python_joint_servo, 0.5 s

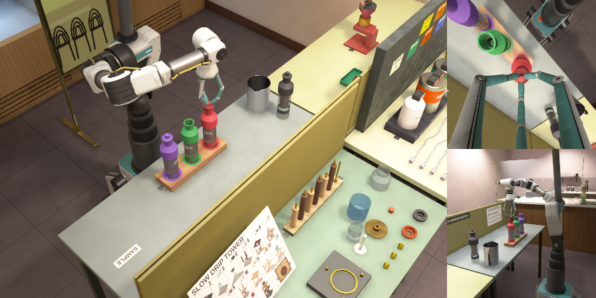R joints 125 21 -96 100 -63 91 152, 427 39 275, 0 0 -100, -26 97 0, 12, tips 0 -13 198, 11 6 199, -11 6 199. Torso joints 266. Base. Camera 1442 -987 1546, -46 50 -73, 75 67 -1
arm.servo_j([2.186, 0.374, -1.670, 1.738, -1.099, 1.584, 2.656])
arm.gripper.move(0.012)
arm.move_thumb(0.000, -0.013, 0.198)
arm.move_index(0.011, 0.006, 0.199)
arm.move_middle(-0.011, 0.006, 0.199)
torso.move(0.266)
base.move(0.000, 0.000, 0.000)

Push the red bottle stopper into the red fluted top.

arm.servo_j([2.167, 0.375, -1.684, 1.758, -1.120, 1.559, 2.667])
arm.gripper.move(0.000)
arm.move_thumb(0.000, -0.002, 0.194)
arm.move_index(-0.003, -0.005, 0.192)
arm.move_middle(0.003, -0.003, 0.193)
